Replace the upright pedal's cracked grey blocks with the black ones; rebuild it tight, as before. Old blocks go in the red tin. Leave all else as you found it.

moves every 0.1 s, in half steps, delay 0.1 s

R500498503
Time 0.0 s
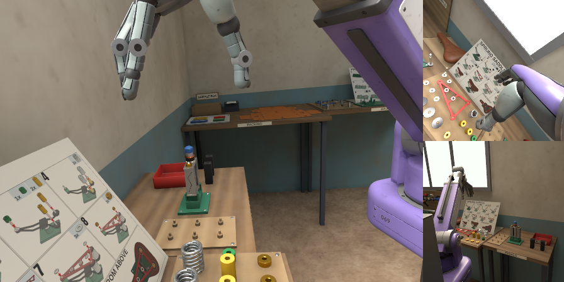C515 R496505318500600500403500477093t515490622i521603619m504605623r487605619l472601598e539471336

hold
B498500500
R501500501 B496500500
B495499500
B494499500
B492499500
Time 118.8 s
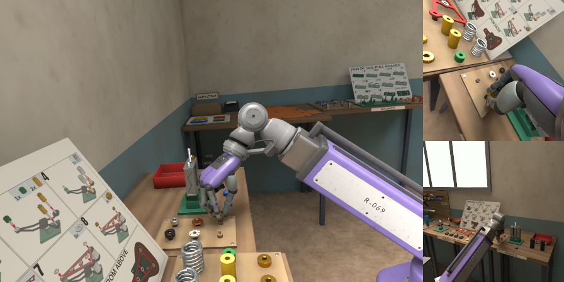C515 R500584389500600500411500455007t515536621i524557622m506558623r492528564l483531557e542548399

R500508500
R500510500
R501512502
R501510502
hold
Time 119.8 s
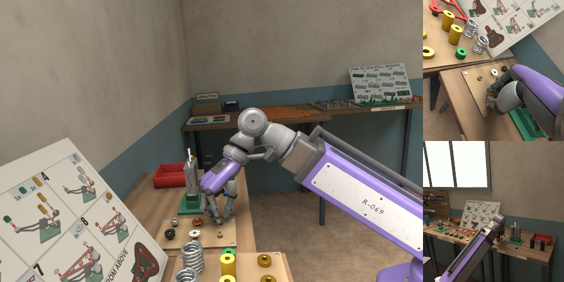C515 R500586390500600500411500455007t515536622i524557622m506558623r492528565l483531557e542550399

Ri500501500r499500500
Rt500500499m500501500r500500499
Rt500499499i499501500r500500499
Ri500501501m500501500
Rt501495500i500505501m500505500r500500501l500500501
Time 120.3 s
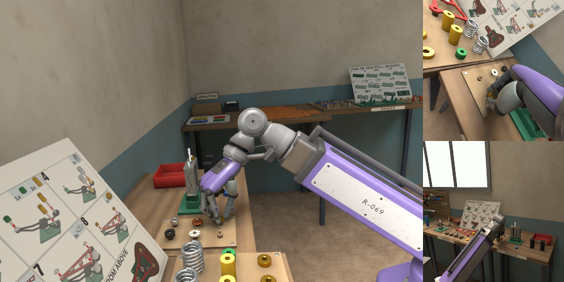C515 R500586390500600500411500455011t514534621i524559622m506560623r492529565l483531557e542550399

Rt501495501i500509501m500507500r500500503l500500502
Ri500506501m500505500l500500508
Rm500502500r499502508l500500506
Rl499501509
Rr499502506
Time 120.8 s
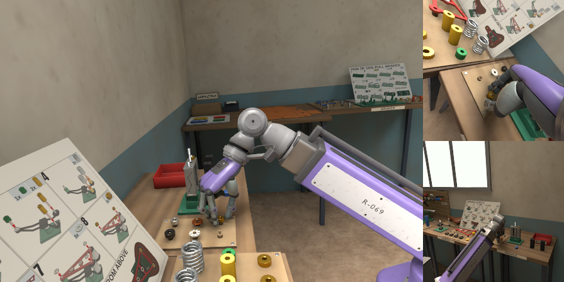C515 R500586390500600500411500455023t515529622i524567623m506566623r491530573l482531564e542550399

R500486500r500501503l500501505
R500464500500502500500r500501503
R497438508500506500500l501501502
R495414518500514500500r500500501l500501502
R491402531500522500500
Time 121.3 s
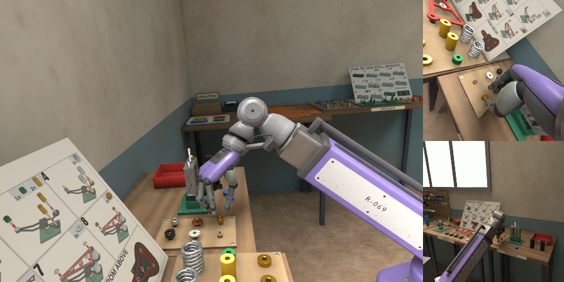C515 R499576391500600500409500458023t515529622i524567623m506566623r491532578l482532570e542541400

R486396545500532500500
R484406562500538500500
R484422580500540500500
R485448595500538500500
R484468608500536500500
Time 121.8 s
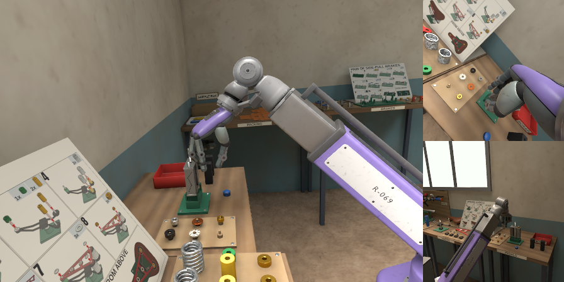C515 R495555407500600500401500487023t515529622i524567623m506566623r491531578l482532570e539522407

R476486610500530500500
R464494603502524499500
R451500582502518499500
R443506557
R453516530
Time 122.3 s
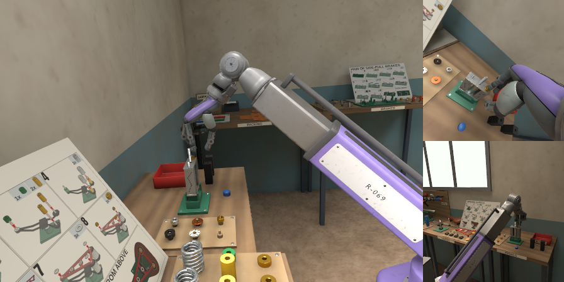C515 R485554430501600499400501506023t515529622i524567623m506566623r491531578l482532570e531519422

R473526513
R491526504
hold
R502504499
hold
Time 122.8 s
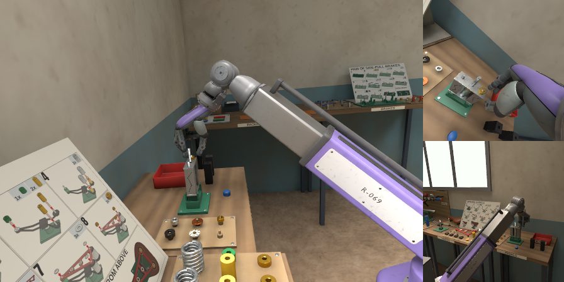C515 R483558431501600500400501506023t515529622i524567623m506566623r491531578l482532570e528523424

hold
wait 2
R519498497
R536498491501500502500
R530498461
R507500434
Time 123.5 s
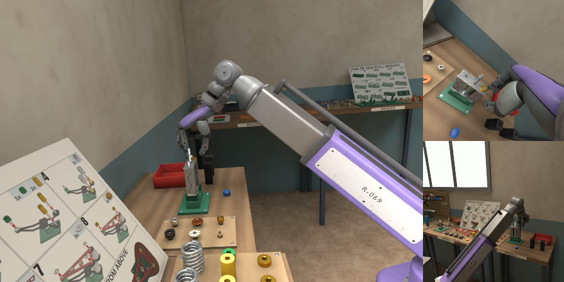C515 R487558430500600500400500506023t515529622i524567624m506566623r491531578l482532570e532524421

R480500438i501496499
R469500473i501490499
R475500526i500497499m501494498
R494498563m501497499
R521498556i500501500
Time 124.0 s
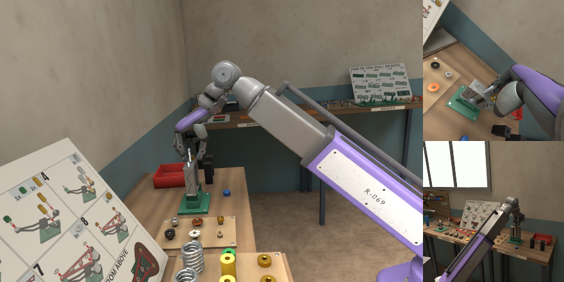C515 R482558425500600500400500506022t515529622i524565623m506566623r491531578l482532570e528523420

R536500518
R528500466
R507498434m500501500
R482498437
R469498473i500490499
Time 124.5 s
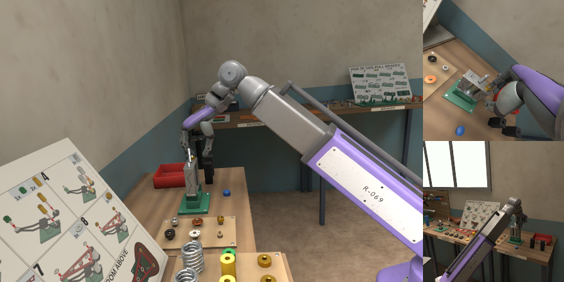C515 R486558424499600501400499507027t515529622i524571623m505570623r491531578l482532570e531524416

R474500524i500497500m501493499
R492500564m500497500
R519498557i500501500
R536498518
R529498463
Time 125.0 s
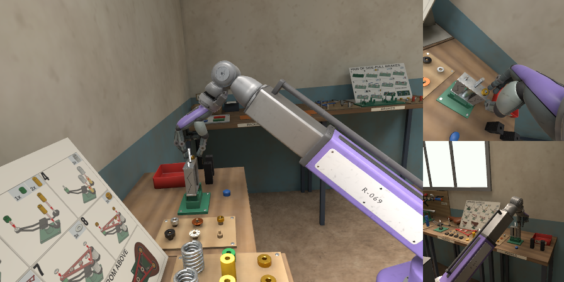C515 R485558430500600500400500506022t515529622i524566623m507566623r491531578l482532570e531523423

R509500433m500501500
R482500437
R469500473i500490499
R474500524m501493499
R492500564i500499500m500497499
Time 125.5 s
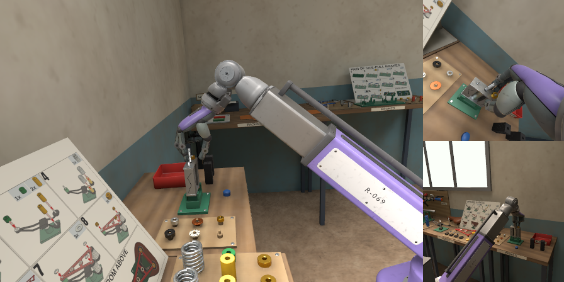C515 R483558422500600501400500506023t515529622i524566623m506568623r491531578l482532570e528524417

R519498557
R537498520i500501500
R530498465
R509500433
R481500438
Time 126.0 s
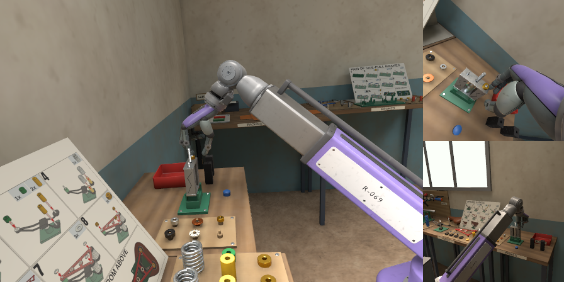C515 R487558428499600500400499506026t515529622i523574624m506566623r491531578l482532570e532524418

R467498474i500489499
R473500522i500496500m501494499
R493500562i500499500
R521500556i500501500
R537498520
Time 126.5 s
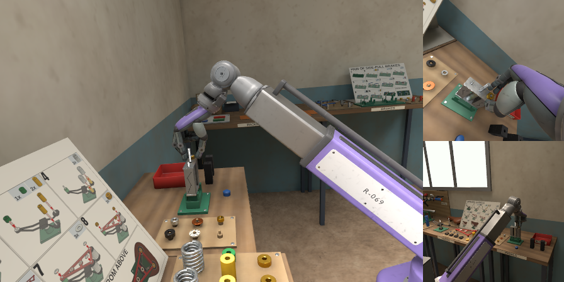C515 R483558429500600500400500506022t515529622i524565623m506566623r491531578l482532570e529523423

R530498465
R507498434
R482500437i501497499
R470498470i501490499
R474500524i500497499
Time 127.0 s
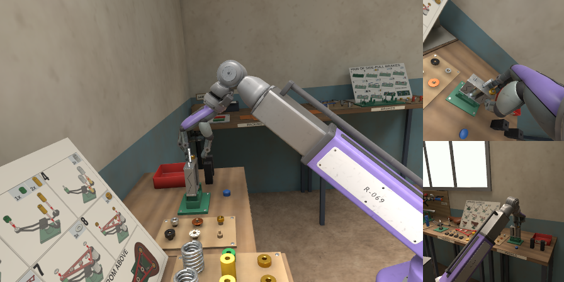C515 R485558422500600501400500506025t515529622i524567623m505570624r491531578l482532570e530524415

R491500563m501497499
R519500557i500501500m501500500
R536498518
R530498465
R509498433
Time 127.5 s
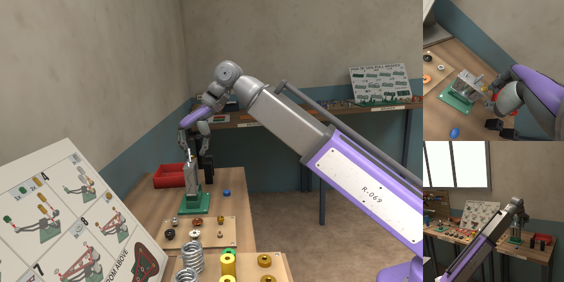C515 R487558429499600500400499506024t515529622i523570623m507566623r491531578l482532570e532524421

R482500437
R469500473i500490499
R474500524m501493498
R489498563i500499500
R500498558
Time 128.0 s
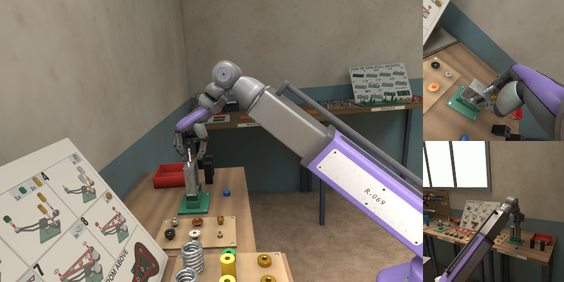C515 R482558425500600500400500506022t515529622i523565623m507566623r491531578l482532570e528523420

Ri500501500
R500500504
hold
hold
R521498498
